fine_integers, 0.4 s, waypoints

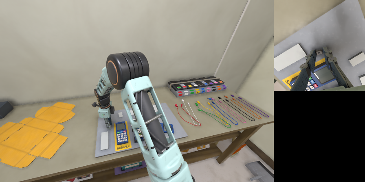R 517 179 36, 0 0 -100, 95 -30 0, 25. Base. Camera 5 113 659, 79 -21 -57, -25 -97 0
51698,17854,3632,25299,18601,30,2519,0,0,0

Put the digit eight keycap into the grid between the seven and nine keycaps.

51638,17864,3556,25398,18466,56,1118,1,3,1
